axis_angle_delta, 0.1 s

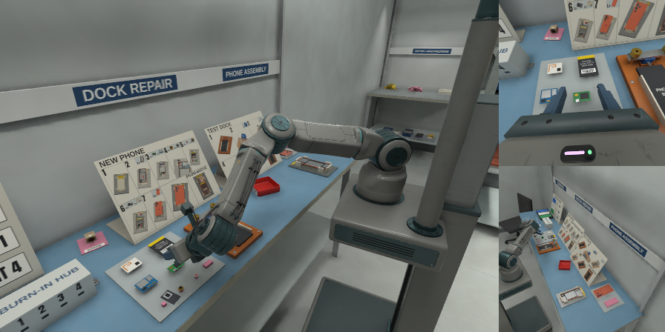R 519 514 85, 77 -17 -62, -21 -98 0, 60. Camera 47 947 614, 44 -80 -42, -88 -48 -1

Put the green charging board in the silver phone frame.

position: 0.3 0.6 -1.0; rotation: 0.26 -0.94 -0.20 0.8
